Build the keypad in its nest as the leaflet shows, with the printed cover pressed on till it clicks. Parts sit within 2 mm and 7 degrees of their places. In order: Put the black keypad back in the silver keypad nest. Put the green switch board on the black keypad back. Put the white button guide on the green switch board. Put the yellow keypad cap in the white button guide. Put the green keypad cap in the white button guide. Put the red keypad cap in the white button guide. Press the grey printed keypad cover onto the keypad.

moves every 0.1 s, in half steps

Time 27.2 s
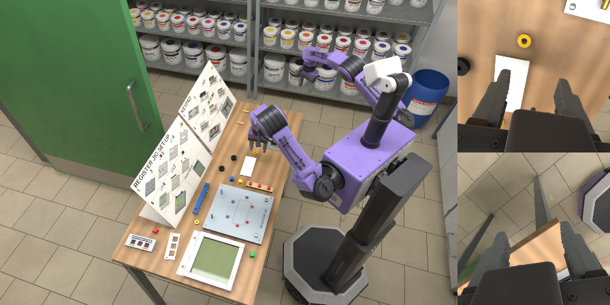C551 R595800604500600500570500428062e620712531 L522810503500600501596500473055e527698442

L389502359497494501500
L390502357497494501500e456494385
L392502358498494499500
L392502358498494499500
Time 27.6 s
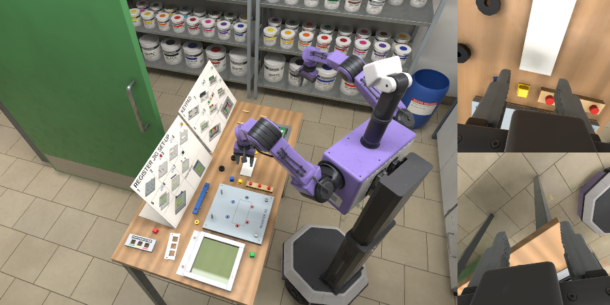C551 R595800604500600500570500428062e620712531 L505810482500600500597500476055e520696425

L390502357
L391502355497494501500
L390502357499494502500
L392502358499494502500e488524392
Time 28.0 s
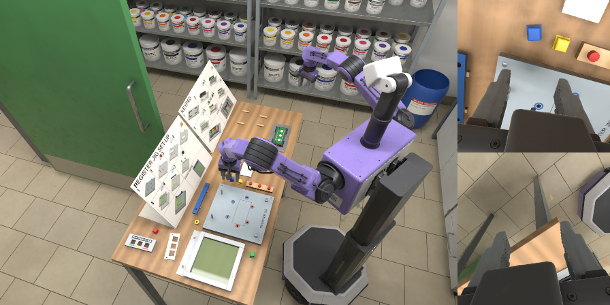C551 R595800604500600500570500428062e620712531 L488810461500600501598500479055e516698407

L390502357497494501500
L391504355497494501500e498520428
L391504355497494501500e502508463
L391502355497494501500e504500493
